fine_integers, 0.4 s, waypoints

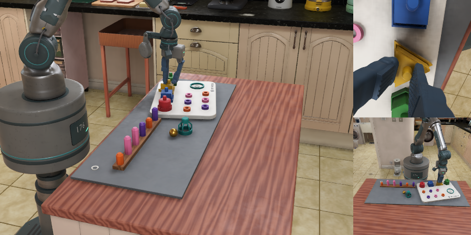R 460 187 76, -6 1 -100, -100 7 6, 20. Base. Camera 858 -1307 669, -21 87 -44, 97 23 0
46003,18683,7593,21181,-22666,-778,2029,0,0,0

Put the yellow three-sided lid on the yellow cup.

45953,18668,7681,21196,-22685,-586,2284,11,-7,0
